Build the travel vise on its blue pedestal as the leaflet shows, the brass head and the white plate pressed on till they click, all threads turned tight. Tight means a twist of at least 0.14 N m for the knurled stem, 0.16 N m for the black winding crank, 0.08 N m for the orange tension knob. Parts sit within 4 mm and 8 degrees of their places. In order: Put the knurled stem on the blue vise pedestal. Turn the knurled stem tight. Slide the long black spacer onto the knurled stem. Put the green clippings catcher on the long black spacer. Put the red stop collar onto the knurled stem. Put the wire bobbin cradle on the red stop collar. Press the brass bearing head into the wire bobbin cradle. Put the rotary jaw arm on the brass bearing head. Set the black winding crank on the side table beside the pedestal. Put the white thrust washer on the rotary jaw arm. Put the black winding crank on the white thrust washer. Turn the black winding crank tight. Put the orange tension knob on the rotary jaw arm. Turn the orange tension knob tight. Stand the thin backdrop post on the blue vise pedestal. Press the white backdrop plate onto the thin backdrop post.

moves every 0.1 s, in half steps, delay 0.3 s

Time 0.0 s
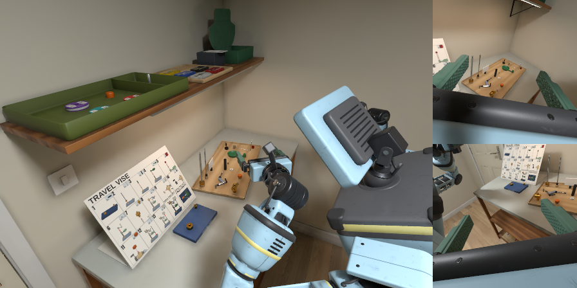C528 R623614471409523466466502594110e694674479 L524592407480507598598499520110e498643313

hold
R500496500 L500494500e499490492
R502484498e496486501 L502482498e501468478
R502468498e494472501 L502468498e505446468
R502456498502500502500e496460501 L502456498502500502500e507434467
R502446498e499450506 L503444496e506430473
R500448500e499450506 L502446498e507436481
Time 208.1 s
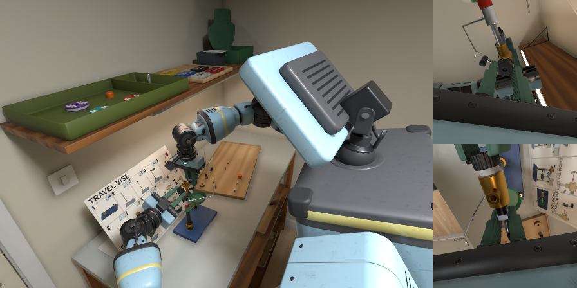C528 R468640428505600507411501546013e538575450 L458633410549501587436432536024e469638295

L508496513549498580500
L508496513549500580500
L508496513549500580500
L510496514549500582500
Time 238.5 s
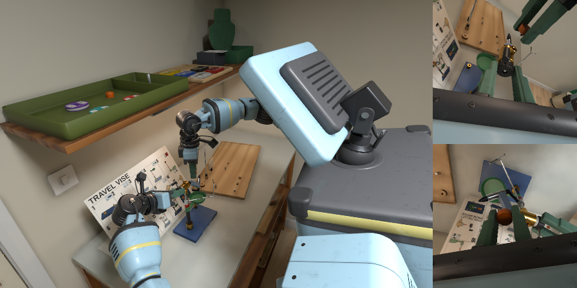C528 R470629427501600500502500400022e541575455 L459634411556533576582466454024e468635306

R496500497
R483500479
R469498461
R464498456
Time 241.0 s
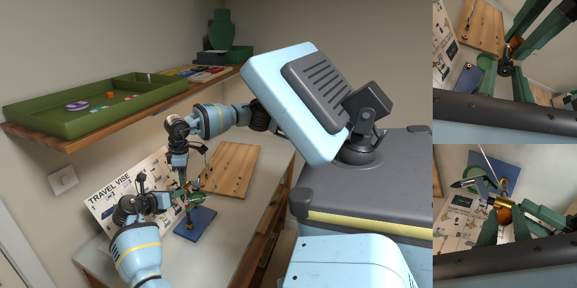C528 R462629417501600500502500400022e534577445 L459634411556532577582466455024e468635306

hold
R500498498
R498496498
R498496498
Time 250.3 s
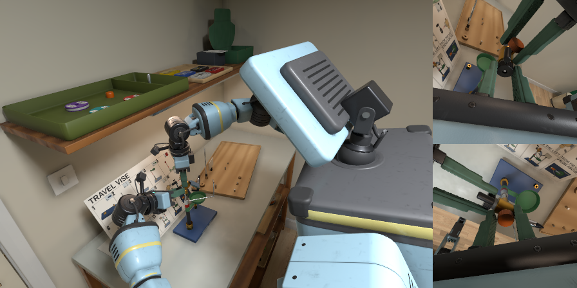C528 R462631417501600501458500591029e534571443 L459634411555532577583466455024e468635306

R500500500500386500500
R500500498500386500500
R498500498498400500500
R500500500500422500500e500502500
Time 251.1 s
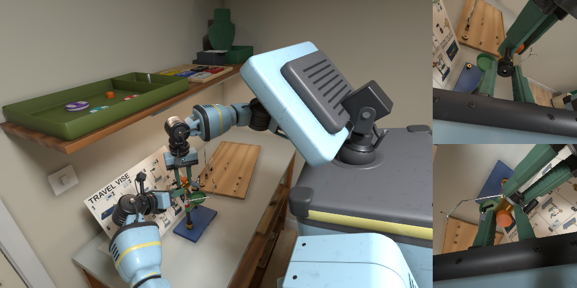C528 R462631417501600500409501459029e534575445 L458634411555532577582466455024e468635306

hold
hold
R498500498500512500500
R498500498500534500500
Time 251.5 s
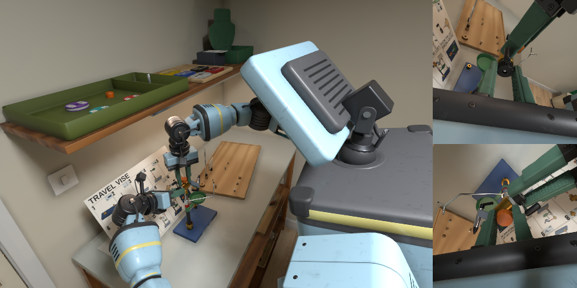C528 R462631417501600500411501455023e534576445 L458634411555532577582466455024e468635306

R500500498500562500500
R498500498500588500500
R498500500500602500500
R498500500502608502500
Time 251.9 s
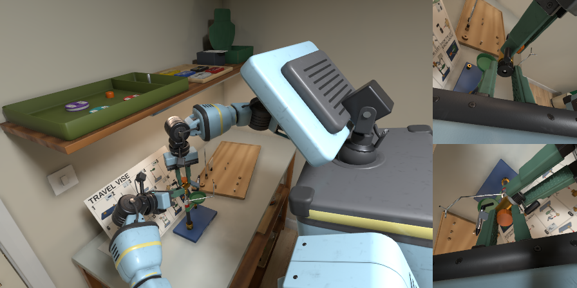C528 R462631417501600500404501471023e534575444 L458634411555532577583466455024e468635306

R498500500502610502500e503482496
R498500500502608502500
R498500500502608500500
R498500500502608500500
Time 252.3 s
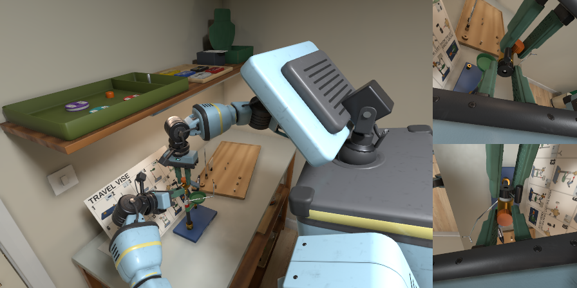C528 R462631417501600500411501546022e534573443 L459634411555532577582466455024e468635306

R498500502502608500500
R498500502502608500500e503480490
R498500502502608500500
R500500502504608501500
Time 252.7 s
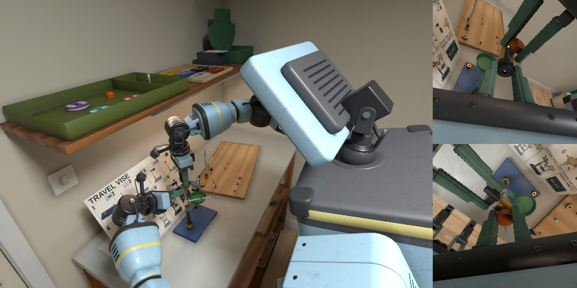C528 R462631417502600500474501597022e534570442 L459634411556532577582466455024e468635306

R500500502504608501500
R500500502504608499500
R500502502502608498500
R500502500502608498500
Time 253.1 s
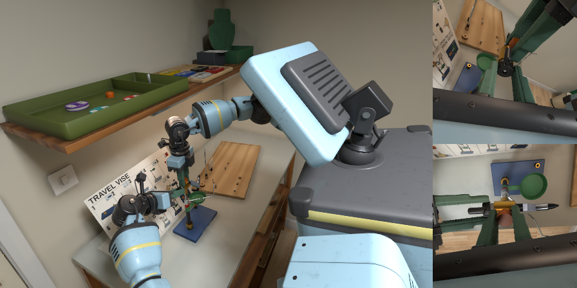C528 R462631417501600499553500585022e535566441 L459634411556532577582466455024e468635306

R500502500502606498500
R500502500502608498500e501480480
R500502500502608498500
R500502500502608498500
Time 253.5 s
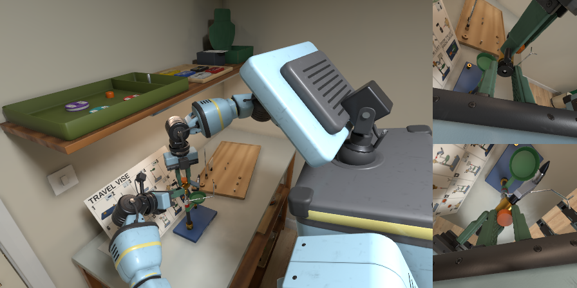C528 R462631417501600499598499519022e535564438 L458634411555532577582466455024e468635306

R500502500502596500500
R500502500502572500500
R500502500502546500500
R500502500502520500500
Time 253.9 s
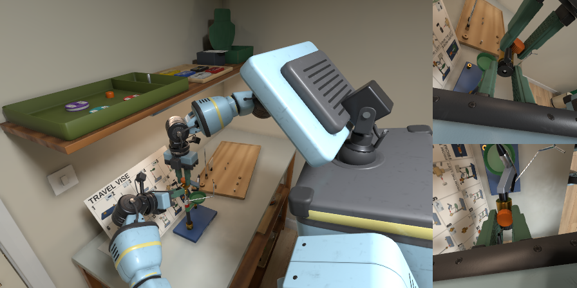C528 R462631417501600499581499442022e535560435 L458634411555533577583466455024e468635306

hold
hold
R500502502500500500510
R500502502500500500507
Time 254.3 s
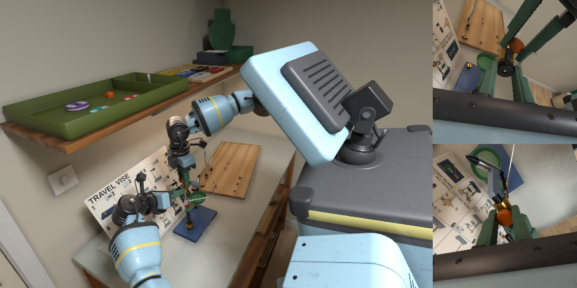C528 R462631417501600500561499421022e536559434 L458634411555533577583466455024e468635306

hold
hold
R500498498502496500500
R500498498500476500500
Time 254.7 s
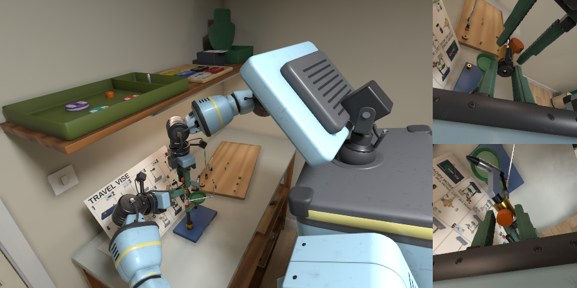C528 R462631418501600500561499421029e536559434 L459634412555532577582466455024e468635306

R500500498500452500500
R500502500500426500500
R500500500500404500500
R500498500500394500500
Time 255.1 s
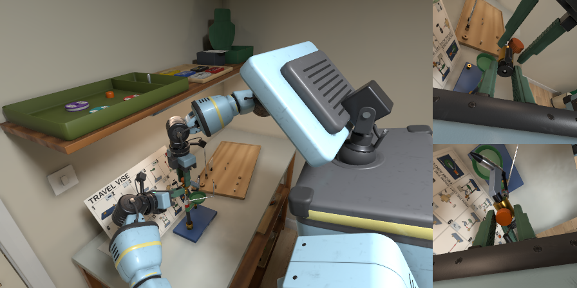C528 R462631417501600500575499434029e535559434 L459634412555532577583466455024e468635306

R500500500500392500500
R500500500498392500500e499512510
R500500500498392500500
R498498500500392500500
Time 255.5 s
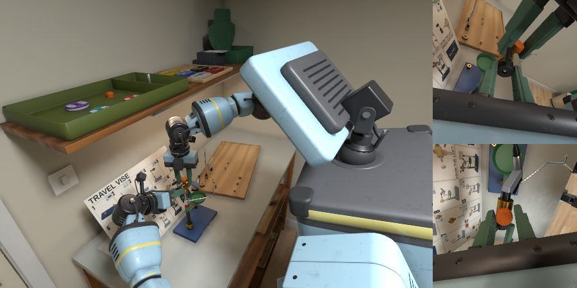C528 R462631417501600500600499505029e535563438 L459634411555532577582466455024e468635306

R500500500500392500500
R500502500500392500500
R500502500500392500500
R500502498500392500500
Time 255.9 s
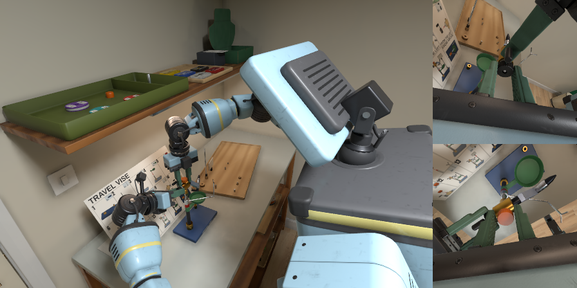C528 R462631417501600500565499576029e535566440 L459634411555532577583466455024e468635306

R500502498498392500500
R502502498498392500500e499510506
R500500500500392500500
R500502500500392500500
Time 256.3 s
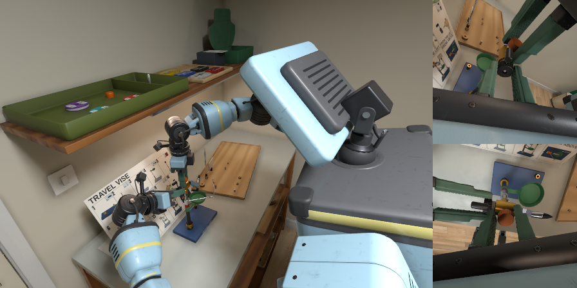C528 R462631417501600500488500599029e535570442 L459634411555532577582466455024e468635306

R500502500500392500500
R500498500500394500500
R500498500500392500500
R500500500498392500500
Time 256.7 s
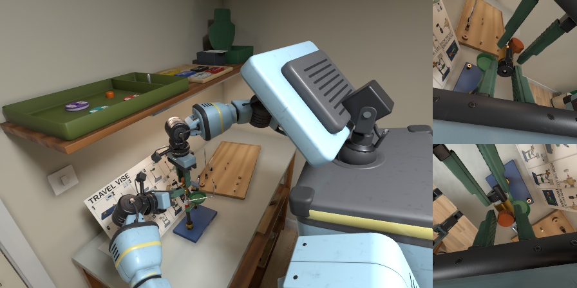C528 R462631417501600500419500559029e534573444 L458634411555532577582466455024e468635306

R500500500498396500500
R500500500500416500500e498502500
R498500500500438500471
R498500498500466500500
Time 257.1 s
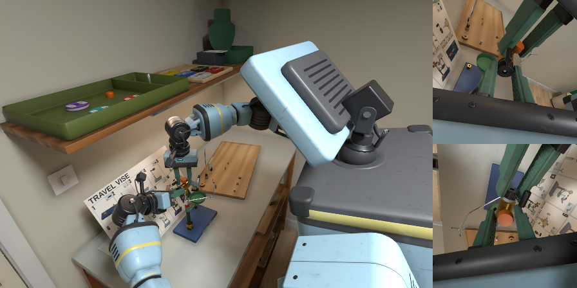C528 R462631417501600500402501482029e534576445 L459634411555532577582466455024e468635306

R500500500
hold
R500500498500504500500
R500500498500522500500
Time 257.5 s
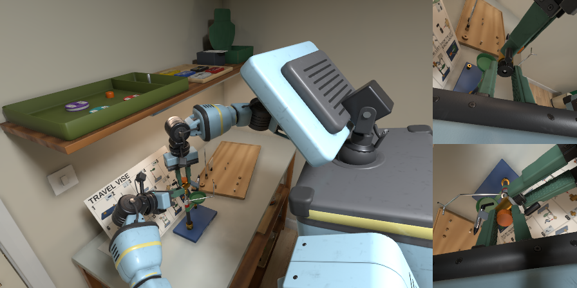C528 R462631417501600500411501454023e534576445 L458634411555532577583466455024e468635306

R500500498500548500500
R500500500500576500500
R500500500500596500500
R500500500502606500500
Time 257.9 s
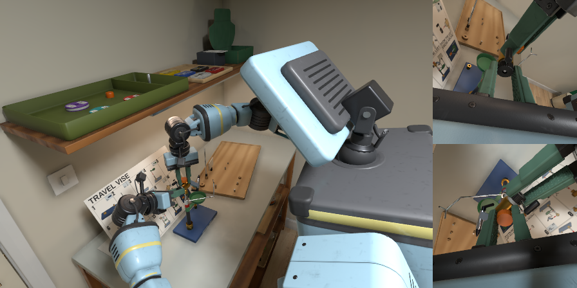C528 R462631417501600500404501471023e534575445 L458634411555532577582466455024e468635306

R498500500502608500500e501484494
R498500500502608500500
R498500500502608500500
R498500500502608500500
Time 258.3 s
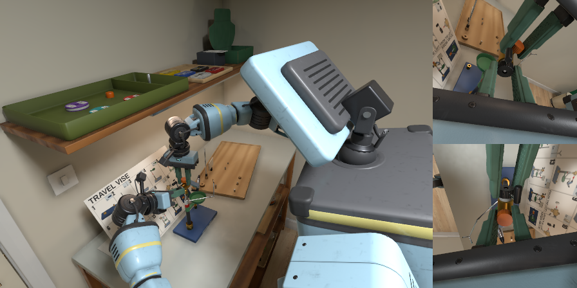C528 R462631417501600500411501546023e534573444 L459634411555532577582466455024e468635306

R500500502502608500500
R500500502502608500500e503480490
R500500502502608500500
R498500500504608501500
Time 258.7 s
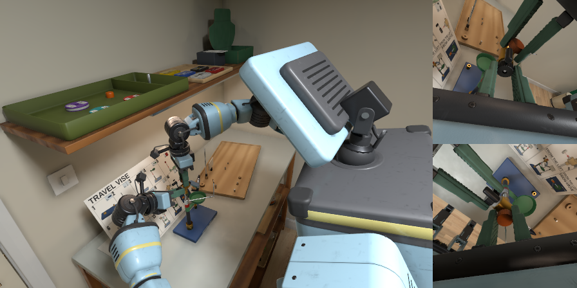C528 R462631417501600500474501596023e534571443 L459634411556532577582466454024e468635306

R500500500504608499500
R500500502504610499500
R500502502502608498500
R500502500502608498500
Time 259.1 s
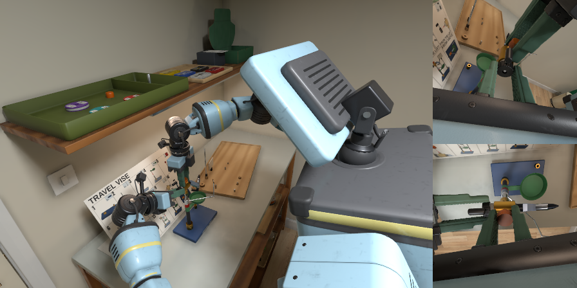C528 R462631417501600499552500585023e535567441 L459634411556532577582466454024e468635306

R500502500502608498500
R500502500502608498500e501478480
R500502500502608498500
R500502500502608498500
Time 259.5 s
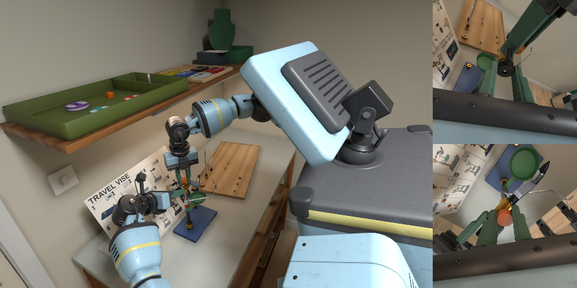C528 R462631417501600499598499519023e535564439 L458634411556532577582466455024e468635306

R500502500502604498500
R500502500502586500500
R500502500502562500500
R500502500502532500500
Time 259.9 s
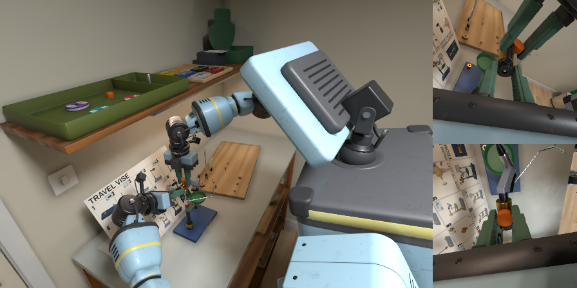C528 R462631417501600500582499442023e535560435 L458634411555532577582466455024e468635306

hold
hold
R500502500500500500510
R500502500500500500507
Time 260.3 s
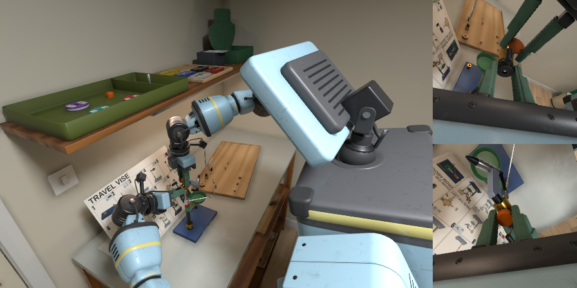C528 R462631417501600500561499421023e536559434 L458634411555532577582466455024e468635306

hold
hold
R500498500500494500500
R500498500500476500500
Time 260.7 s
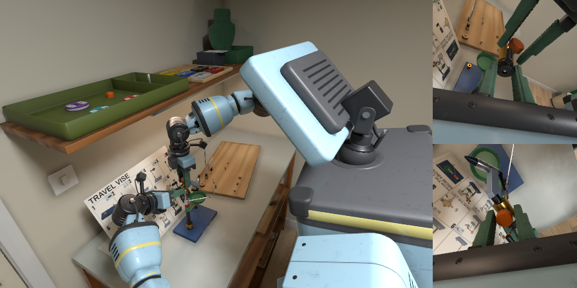C528 R462631417501600500561499421030e536559434 L458634411555533577583466455024e468635306

R500500500500454500500
R500500500500426500500
R500500502500402500500
R500500500500394500500
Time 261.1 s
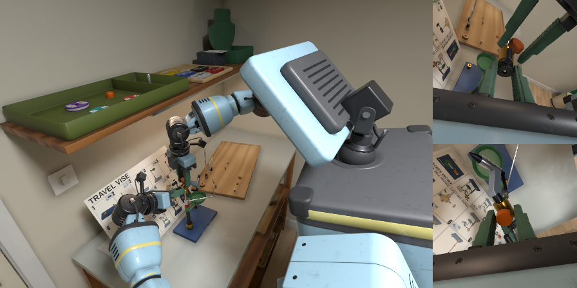C528 R462631417501600500575499434030e535560435 L458634411555533577583466455024e468635306

R500500500500394500500
R500500500500392500500
R500502500498392500500
R500500498498394500500e499512508
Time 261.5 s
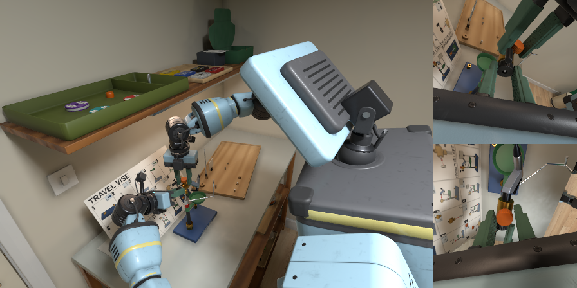C528 R462631417501600500600499505030e535563438 L458634411555533577583466455024e468635306

R500500498500392500500
R500502498500390500500
R502502500498392500500
R502502500498392500500
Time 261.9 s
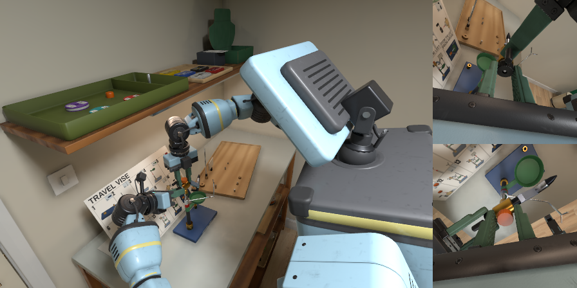C528 R462631417501600501565499576030e535567440 L458634411555533577583466455024e468635306

R500502498500392500500
R500502498500392500500
R500500500500392500500e499508504
R502502500500392500500
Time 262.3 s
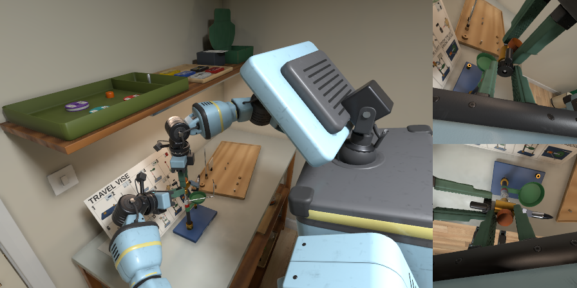C528 R462631417501600500488500599029e535570442 L459634411555532577583466455024e468635306

R500498500500392500500
R500500500498392500500
R498500500498390500500
R500500500500392500500
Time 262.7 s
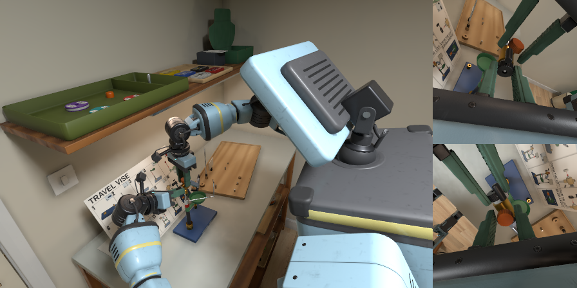C528 R462631417501600501419500559030e534573444 L458634411555532577583466455024e468635306

R500500500500396500500e500504502
R500500500500414500500
R500498500500440500471
R500500500500468500500
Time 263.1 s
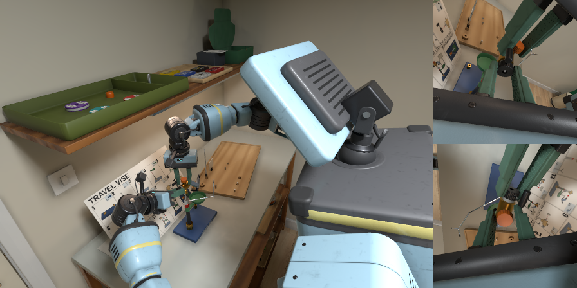C528 R462631417501600500402501481030e534575445 L458634411555532577583466455024e468635306

R500500500500490500500
hold
R500500500500504500500
R500500500500522500500
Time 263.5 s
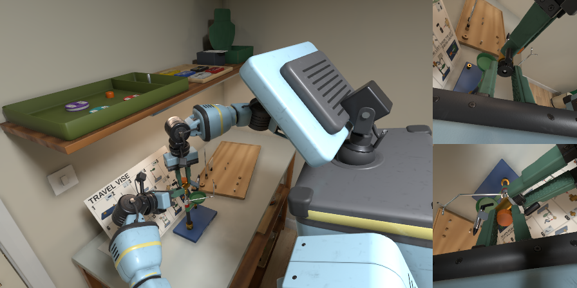C528 R462631417501600500411501454022e534576445 L458634411555532577583466455024e468635306

R500502500500548500500
R500502500500576500500
R500502500500596500500
R500502500502606500500
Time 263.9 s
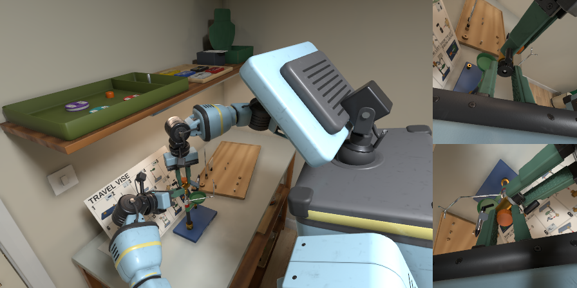C528 R462631417501600500404501471022e534576445 L458634411555532577583466455024e468635306

R500502500502608500500e501484494
R500502500500608500500
R500502500502608500500
R500502502502608500500
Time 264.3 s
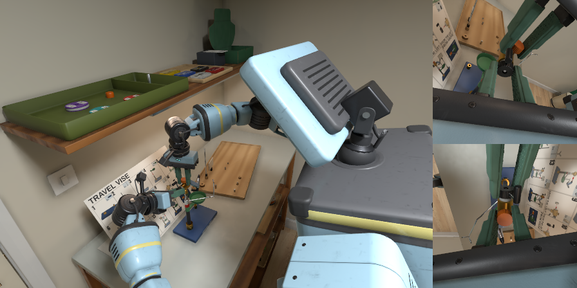C528 R462631417501600500411501546022e534573444 L459634411555532577583466455024e468635306

R500502500502606500500
R500502502502606498500
R500502502502608498500e502482488
R500502502502610500500
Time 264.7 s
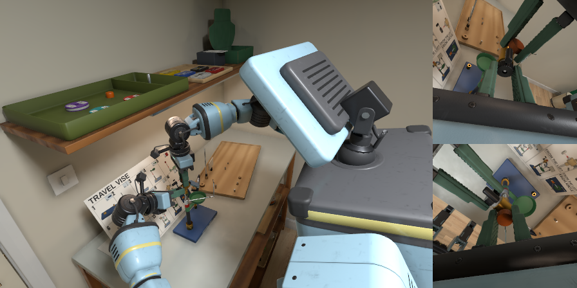C528 R462631417501600500473500596022e535571443 L459634411555532577582466455024e468635306

R500502502504608501500
R500502502504608499500
R500502500502608498500
R500502500502608498500
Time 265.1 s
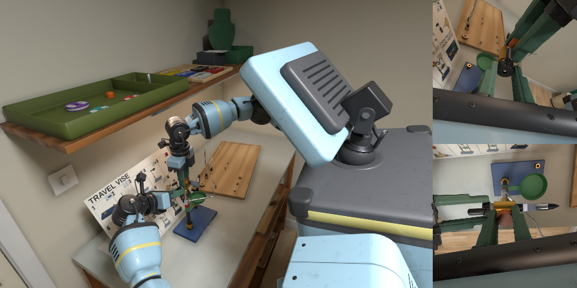C528 R462631417501600499552500585022e535568441 L459634411555532577582466455024e468635306

R500502500502608498500e501480482
R500502500502608498500
R500502500502606498500
R500502500502608498500
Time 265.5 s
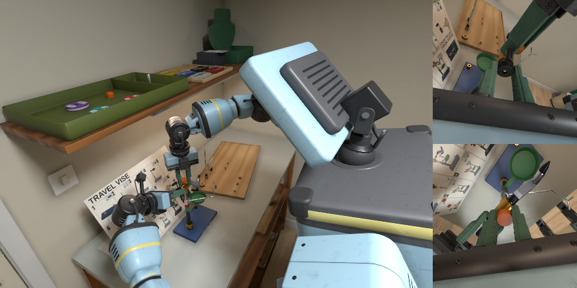C528 R462631417501600499598500519022e535564439 L458634411556532577582466455024e468635306

R500502500502604498500
R500502500502586498500
R500502500502562500500
R500502500502532500500
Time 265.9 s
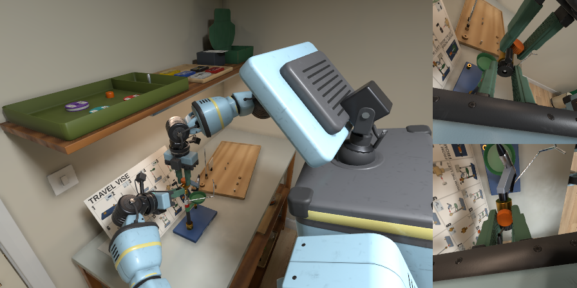C528 R462631417501600500582499443022e535561436 L458634411555532577582466455024e468635306

R500502500500510500500
hold
R498502500500502500500
hold
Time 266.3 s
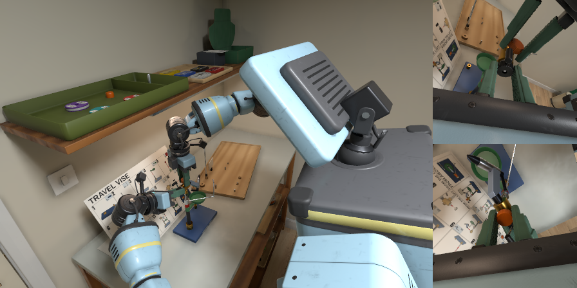C528 R462631417501600500563499422022e535559434 L458634411556532576582466454024e468635306

R498502500500502500510
R498502500500502500509
R500500500
hold
R500496500500496500500
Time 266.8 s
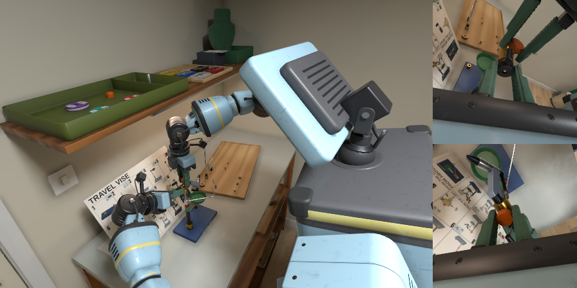C528 R462631417501600500562499422032e535560434 L459634411556533577582466455024e468635306

R500488500500484500500
R500476500500470500500
R500464500500460500500
R500460500500454500500 L500498500502500502500
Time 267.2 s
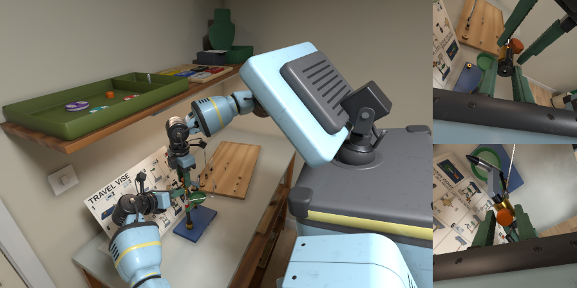C528 R462631417501600500564499423031e535559434 L458634411555533577583466455024e468635306

R500466500500460500500 L500498500508500511500
R500476500500470500500 L500498500517500525500
R500488498500482500500 L500498500521498535500
R500496500 L500498500523498540500
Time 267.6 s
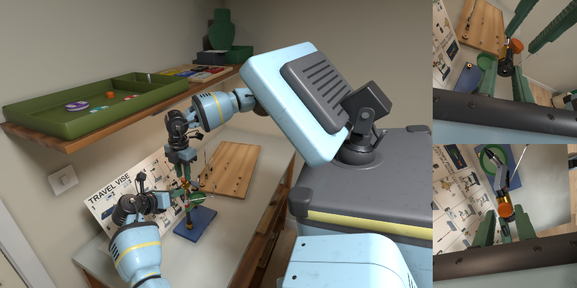C528 R462623417501600500584499446031e536558435 L458634411555533577583468454024e468635305

L500498500525500540500
L498498500525502540500
L500498500519500533500
L500498498515500524500
